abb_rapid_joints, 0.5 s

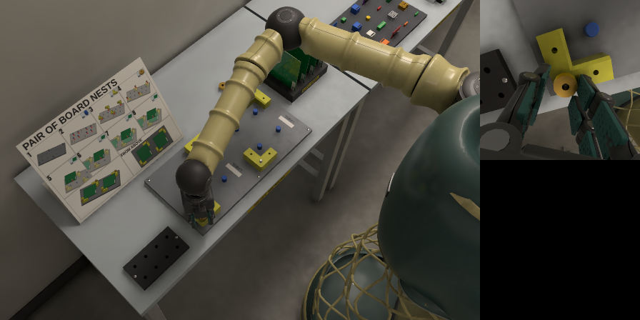R joints 88 13 81 100 -94 -81 -38, 640 171 52, -1 0 -100, -81 -58 1, 35. Torso joints 715. Base. Camera 323 640 1317, 20 -46 -86, -92 -39 0
MoveAbsJ [87.7,12.6,80.7,99.6,-93.5,-81.0,-38.1], vmax, fine, tool0;
g_MoveTo 35.2;
Set_torso [715.4];
Set_base [0.0,0.0,0.0];

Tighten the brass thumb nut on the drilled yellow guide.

MoveAbsJ [88.3,14.0,80.2,101.5,-93.7,-80.2,-37.5], vmax, fine, tool0;
g_MoveTo 32.7;
Set_torso [714.3];
Set_base [0.2,0.0,0.0];
